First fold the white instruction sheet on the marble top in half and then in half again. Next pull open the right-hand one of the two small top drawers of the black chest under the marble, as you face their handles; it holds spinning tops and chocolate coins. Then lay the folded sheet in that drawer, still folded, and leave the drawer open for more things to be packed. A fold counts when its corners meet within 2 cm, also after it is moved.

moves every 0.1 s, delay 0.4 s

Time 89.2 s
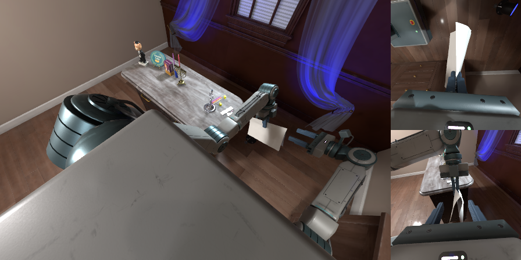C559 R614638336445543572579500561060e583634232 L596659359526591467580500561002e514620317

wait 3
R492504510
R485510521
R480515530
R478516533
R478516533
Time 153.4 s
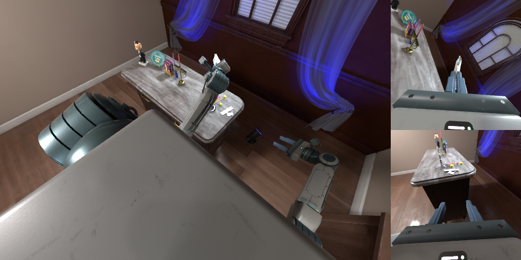C559 R610665340445543571579500561050e578635235 L521600413508530595575436514002e466641313

L471488490518497514500
L477494490515498516500
L483500491512499519500
L487504492510500520500
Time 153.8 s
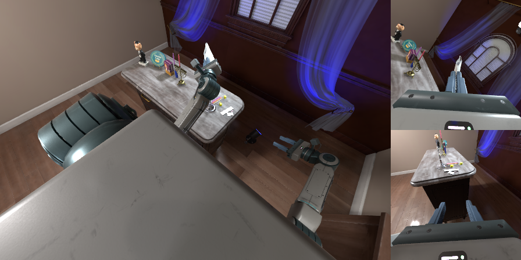C559 R610665341445543571579500561050e578635235 L508591411500508600583444504002e454643310

L490507493509500521500
L490509492508500521500
L491511492508500521500
L491513491508500521500
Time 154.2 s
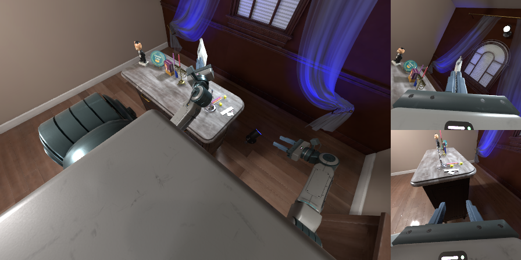C559 R610665341445543571579500561050e579635235 L499589408498488599593462497002e441643306

L492513491509500522500
L492514491509500522500
L492514491509500521500
L492514491508500521500
